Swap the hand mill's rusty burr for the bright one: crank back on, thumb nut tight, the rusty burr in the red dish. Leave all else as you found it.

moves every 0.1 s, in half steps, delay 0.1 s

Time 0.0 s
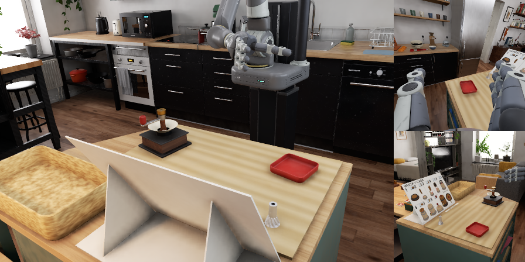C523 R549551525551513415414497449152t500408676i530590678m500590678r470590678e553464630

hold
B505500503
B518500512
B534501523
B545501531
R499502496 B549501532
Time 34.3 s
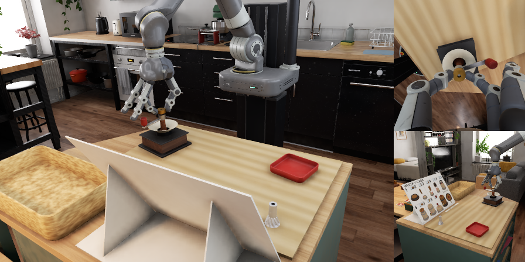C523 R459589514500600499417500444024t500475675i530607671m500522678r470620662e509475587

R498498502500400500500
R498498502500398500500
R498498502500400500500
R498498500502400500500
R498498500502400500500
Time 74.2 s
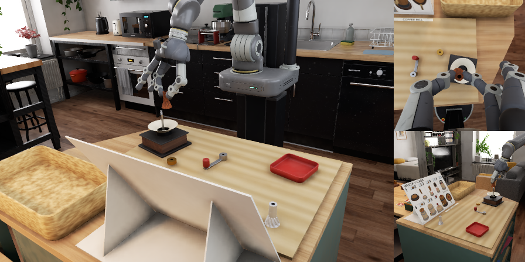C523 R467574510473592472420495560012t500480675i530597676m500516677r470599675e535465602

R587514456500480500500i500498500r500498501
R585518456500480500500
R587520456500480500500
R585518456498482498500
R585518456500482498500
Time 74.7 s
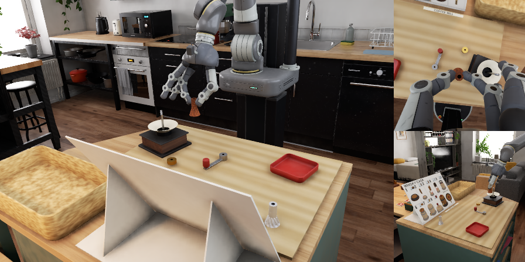C523 R491578498478592468411494545012t500480675i530595676m500516677r470597676e537465600

R585520456500480500500
R585520454500480500500e494506473
R587520456500480498500
R583522457498480498500
R585522456498480498500
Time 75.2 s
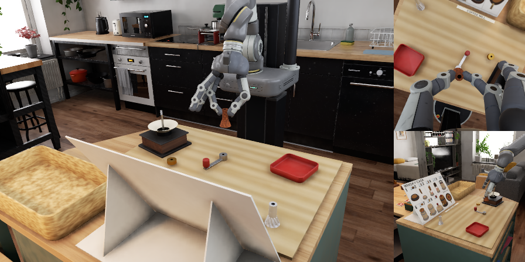C523 R512583486483592465405494529012t500480675i530595676m500516677r470597676e537466592

R585522456500482500500
R583524459500482500500
R583526457500480498500
R583526457500480498500
R583528457498482500500
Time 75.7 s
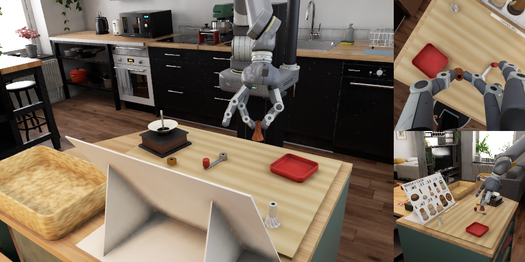C523 R538591473491592463401494510012t500480675i530595676m500516677r470597676e538471580

R580532459498482500500
R571534465498484498500
R556534472500488498500
R535534483500492500500
R518532490
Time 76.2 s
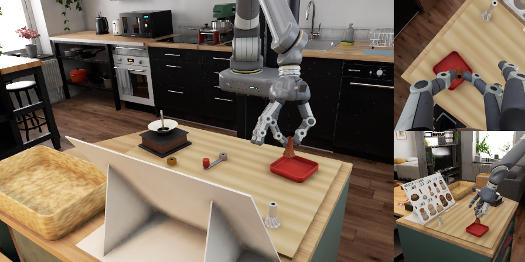C523 R558600463497592462400495494012t500480675i530595676m500516677r470597676e542477567

R505518497498498498500
hold
R498498502
hold
R500502500
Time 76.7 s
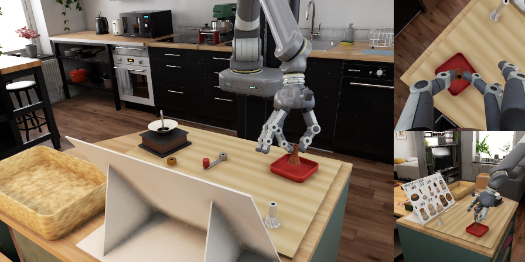C523 R561604461498592461400495492012t500480675i530595676m500516677r470597676e543479563

R500510500
R500518500
R500524498e497510486
R500524498e497510486
R500518500
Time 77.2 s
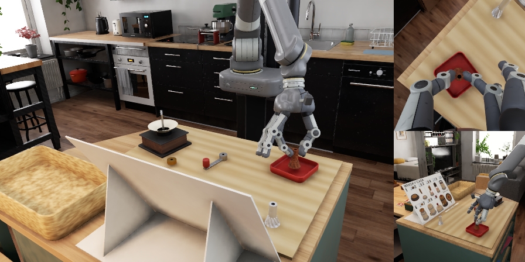C523 R561608461498592461400495492012t500480675i530595676m500516677r470597676e543481561

R500512502
hold
hold
hold
R500500500
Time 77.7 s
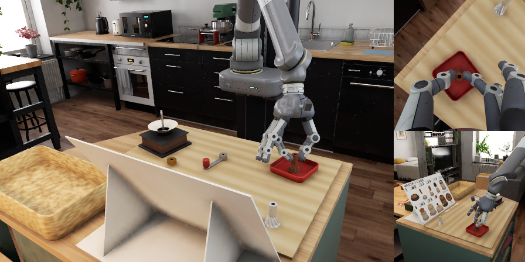C523 R561611461498592461400495492012t500480675i530595676m500516677r470597676e543482560

Rt500511496m500483494
R500500500500498500500t500504499m500494498
Rt500499500m500501500
R498500500500498500500t500498500m500502500
Rt500497500m500503500
Rt500496500m500503500
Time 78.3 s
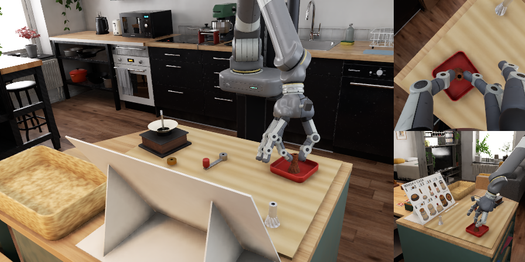C523 R561611461499592461401495491015t500479675i530595676m500518678r470597676e543482560

Rt500489500i500514493m500511500r500513492
Rt500491500i500517491r500520488
Ri500521488r500520487
Ri500517488m500504500r500515489
R500492500t500497500i500512490m500503500r500509492
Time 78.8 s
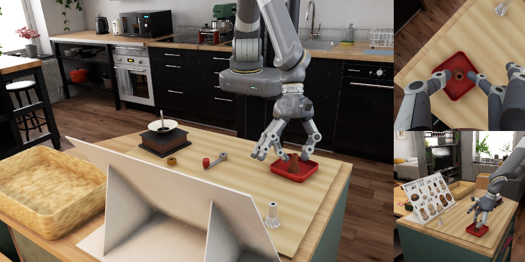C523 R561611461499592461401495491036t500469676i530611667m500528678r470614666e542482560

R500478500r500507494
R493464485i500503497
R479458457498504500500i500506495
R466464433498506500500
R459476419498506498500
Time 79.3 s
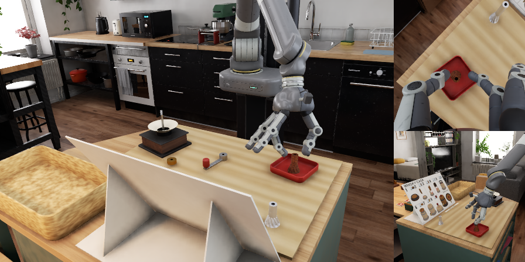C523 R559604457498592460400494492042t500466676i530618662m500531678r470624657e541481561

R455484411498508498500
R453488410496508501500
R455490411496508501500e482548451
R455492411496508499500
R453498410494508499500
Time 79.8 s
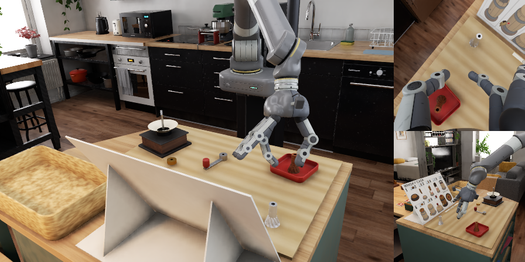C523 R548600435496591459400495498042t500466676i530624657m500531678r470625657e536492548

R457502411494508501500
R462506416496508501500
R464514426496508501500
R470524445
R485530468496502501500
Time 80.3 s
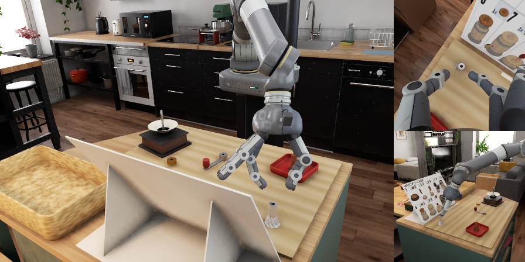C523 R535601409493590457400495507042t500466676i530624657m500531678r470625657e534512534

R495524487
R499510496
R500502500
R500500500
hold
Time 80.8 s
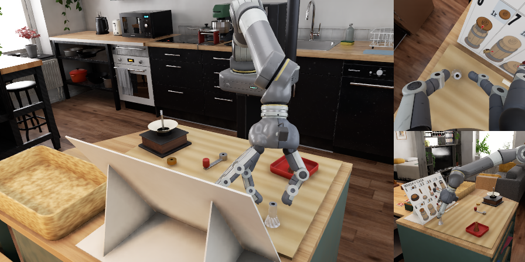C523 R533606405492589456400495508042t500466676i530624657m500531678r470625657e534518531

R500504502t500505500m500495500
R503512504
R505520503
R505526503t500504500m500495500
R503522504t500504500m500495500
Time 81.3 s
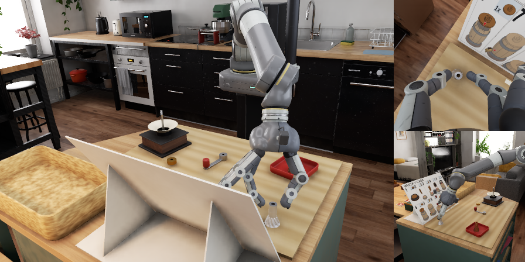C523 R534609405492589456400495508033t500471676i530624657m500527678r470625657e534518530

R500514502t500504500
R500506500t500504500m500495500
Rt500504500m500495500
Rt500504500
R498500500t500504500m500495500
